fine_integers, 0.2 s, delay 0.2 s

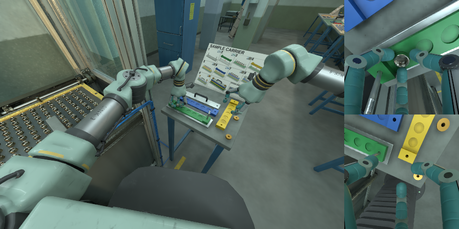R 531 -221 160, 20 18 -96, -60 -76 -27, 48, tips 0 -47 147, 21 12 147, -21 12 147. L 650 50 36, 0 0 -100, -47 -88 0, 28, tips 0 22 146, 19 -10 146, -20 -10 146. Base. Head 8 47. Camera 106 9 532, 67 10 -73, 14 -99 0
53071,-22148,15966,-27308,9578,-1861,4846,0,-4713,14698,2149,1247,14653,-2149,1220,14682,65018,4971,3614,30438,-7686,-40,2812,0,2236,14600,1909,-1027,14591,-1960,-1030,14596,0,0,0,1402,8209

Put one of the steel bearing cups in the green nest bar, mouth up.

53112,-22151,15950,-27319,9579,-1876,4812,0,-4708,14702,2157,1216,14594,-2176,1296,14670,64973,4935,8009,30613,-7000,-78,3287,0,2299,14611,2126,-1180,14689,-2177,-1178,14694,3,0,-1,1379,8207
